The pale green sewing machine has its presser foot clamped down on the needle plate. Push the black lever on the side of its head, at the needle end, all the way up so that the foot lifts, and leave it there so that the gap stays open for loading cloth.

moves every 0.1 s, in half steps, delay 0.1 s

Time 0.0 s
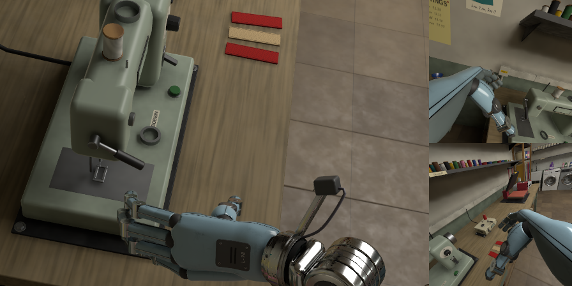C552 R602681494428566477481513597108t516523626i525655627m507655627r489656622l472656603e702679498 L515693373497561579600495507108t516477626i525345627m507345627r489344622l472344603e582729309

hold
L501512508
L502532521502498500500
L506554534504496503500
L507570544504494503500
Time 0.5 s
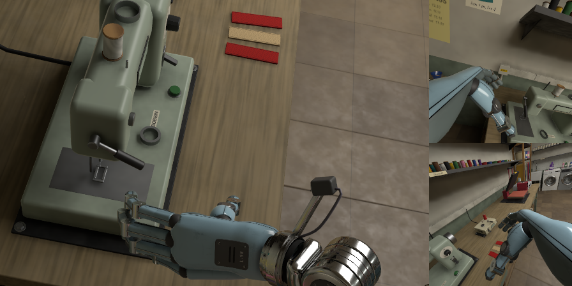C552 R602681494428566477481513597108t516523626i525655627m507655627r489656622l472656603e702679498 L516700377496560580600496508108t516477626i525345627m507345627r489344622l472344603e585734312

L507576552504494503500
L507576554504494503500e551534509
L505576554504494503500e549506478
L505578552504496503500e545516498
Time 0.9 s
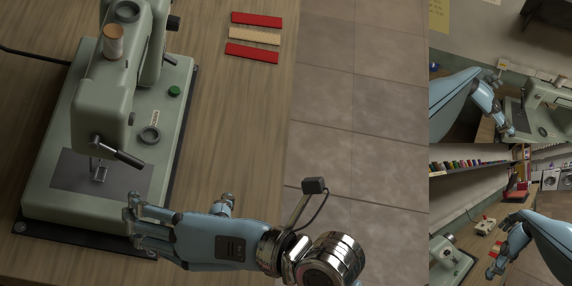C552 R602681494428566477481513597108t516523626i525655627m507655627r489656622l472656603e702679498 L516716389491557581599498513108t516477626i525345627m507345627r489344622l472344603e596742314

L507578554504496503500e546540537
L504578556504494503500e547550557
L504566549e541540554
L502550537502496500500e531528542
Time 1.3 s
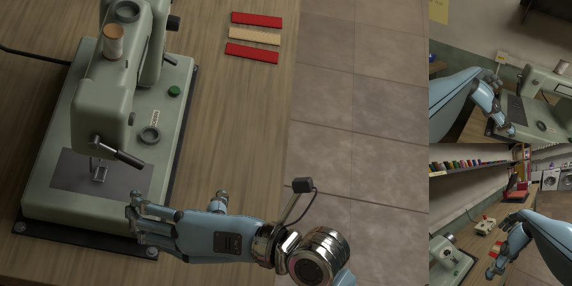C552 R602681494428566477481513597108t516523626i525655627m507655627r489656622l472656603e702679498 L517733400487555582599500516108t516477626i525345627m507345627r489344622l472344603e606751324

L502530523
hold
hold
hold
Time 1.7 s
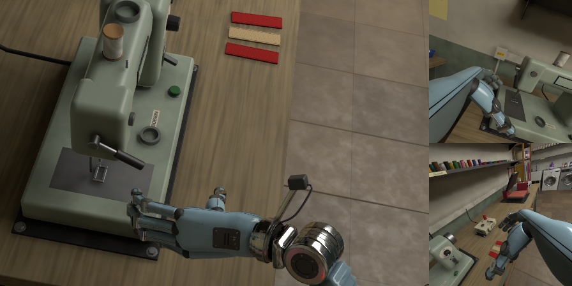C552 R602681494428566477481513597108t516523626i525655627m507655627r489656622l472656603e702679498 L517736403486555582599500517108t516477626i525345627m507345627r489344622l472344603e608753328

hold
L500504502
L497518518
L496530536
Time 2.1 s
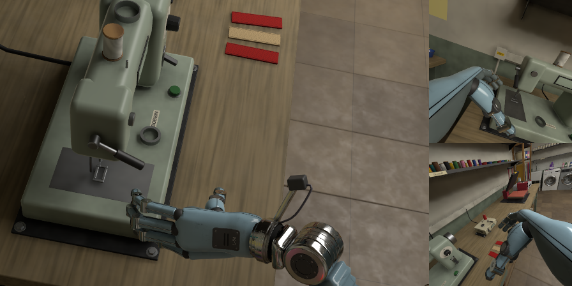C552 R602681494428566477481513597108t516523626i525655627m507655627r489656622l472656603e702679498 L517738405486555582599500517108t516477626i525345627m507345627r489344622l472344603e608754329

L491534549
L489528553
L493516552
L498502546
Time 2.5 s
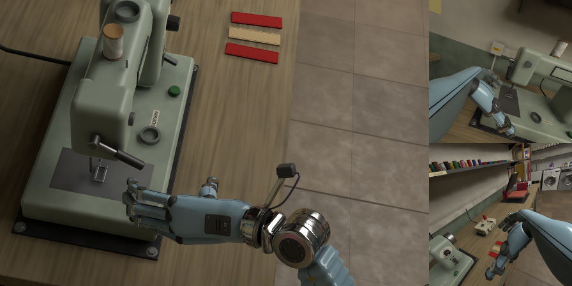C552 R602681494428566477481513597108t516523626i525655627m507655627r489656622l472656603e702679498 L515744416486555582599500517108t516477626i525345627m507345627r489344622l472344603e608757339

L501488531
L500476514
L501464504
L504454501e471494503
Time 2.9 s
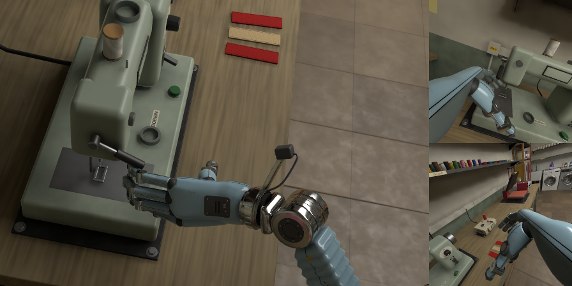C552 R602681494428566477481513597108t516523626i525655627m507655627r489656622l472656603e702679498 L515740420486555582598499518108t516477626i524345627m507345627r489344622l472344603e604758345

L506448501e467492502
L506446501i502500500e466494508
L506448501e464494510
L504452501
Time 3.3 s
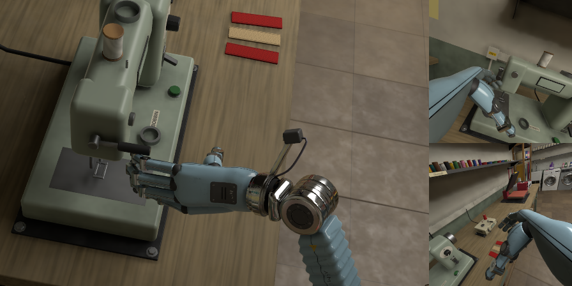C552 R602681494428566477481513597108t516523626i525655627m507655627r489656622l472656603e702680498 L516729420486555582598499518108t516477626i524344627m507345627r489344622l472344603e597756346

L502458500
L502468500
L502478500i502501501
L500482502
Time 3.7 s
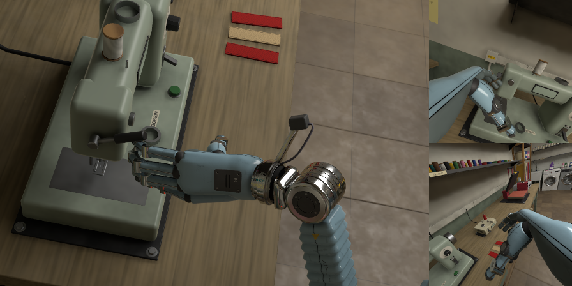C552 R602681494428566477481513597108t516523626i525655627m507655627r489656622l472656603e702679498 L516723420486555582598498518108t516477626i523346628m507345627r489344622l472344603e592755349

Li504499500
hold
Li506498499
Li506498499
L502492498i507497498
L504498490i507497498
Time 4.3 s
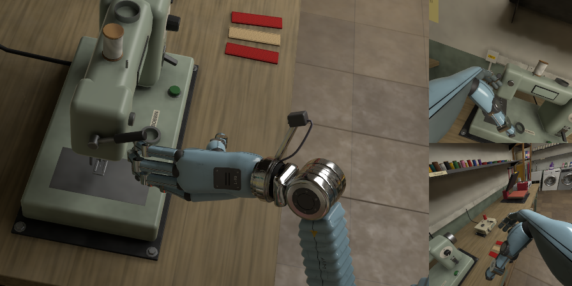C552 R602681494428566477481513597108t516523626i525655627m507655627r489656622l472656603e702679498 L516723419486555582598497518108t516477626i523347628m507345627r489344622l472344603e591755349

L502506476
L504508454i506496498
L507512438i502498499
L505508446500500502500i497500501
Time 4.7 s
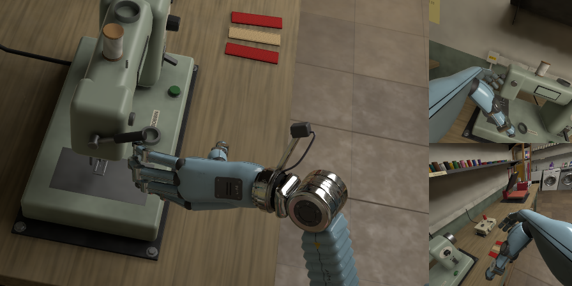C552 R602681494428566477481513597108t516523626i525655627m507655627r489656622l472656603e702679498 L517724413486555583599500517108t516477626i530343626m507345627r489344622l472344603e596755341

L505504462i495502501e517494458
R502500500 L503500472e510488457
L500498467500498502500e480446393
L502498466e445380326
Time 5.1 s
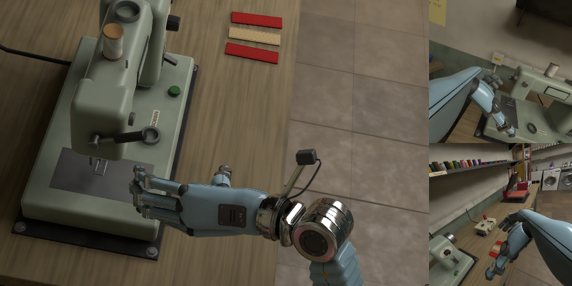C552 R602681494428566477481513597108t516523626i525655627m507655627r489656622l472656603e702679498 L517724404485554583598500517108t516477626i525345627m507345627r489344622l472344603e597749326

L504502468e428324317
L504500468e428282351
L507498471e432260399
L509498473e446278448
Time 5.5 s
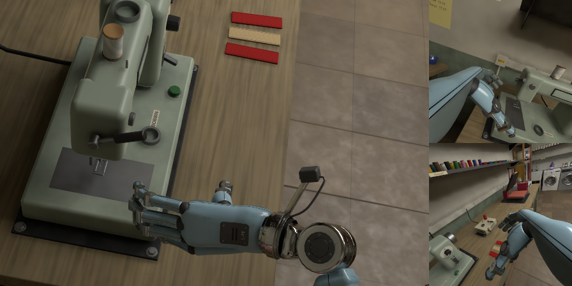C552 R602681494428566477481513597108t516523626i525655627m507655627r489656622l472656603e702680498 L518724397484555582598501518108t516477626i525345627m507345627r489344622l472344603e583706293

Re500500500 L509500473e469326482
R500498500 L507498471500500498500e486366500
L507498469500500498500e502408500
L505498472e520466487
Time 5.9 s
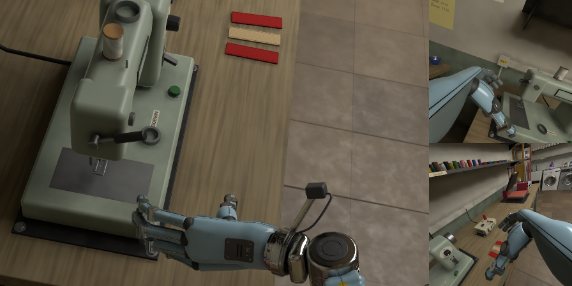C552 R602681494428566477481513597108t516523626i525655627m507655627r489656622l472656603e702680498 L520724391485555583599500517108t516477626i525345627m507345627r489344622l472344603e580675291

R500500500 L501498484500500500500e519496487
hold
hold
hold
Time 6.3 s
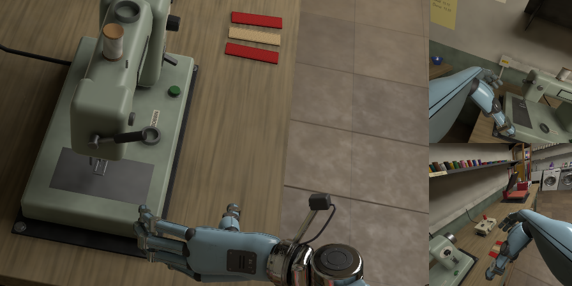C552 R602681494428566477481513597108t516523626i525655627m507655627r489656622l472656603e702680498 L520724388486554583599500517108t516477626i525345627m507345627r489344622l472344603e582675290

hold
hold
hold
hold
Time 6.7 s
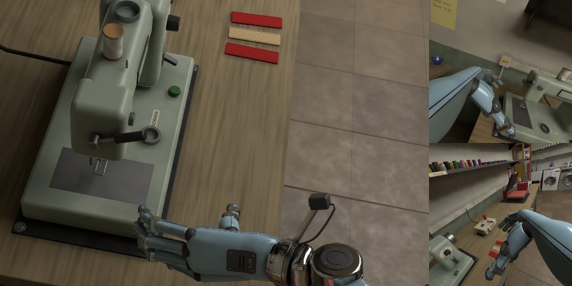C552 R602681494428566477481513597108t516523626i525655627m507655627r489656622l472656603e702680498 L520724388486555583599500517108t516477626i525345627m507345627r489344622l472344603e582675290

hold
hold
hold
hold
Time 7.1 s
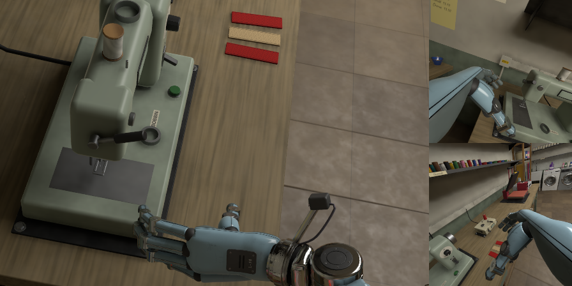C552 R602681494428566477481513597108t516523626i525655627m507655627r489656622l472656603e702680498 L520724388486555583599500517108t516477626i525345627m507345627r489344622l472344603e582675290

done
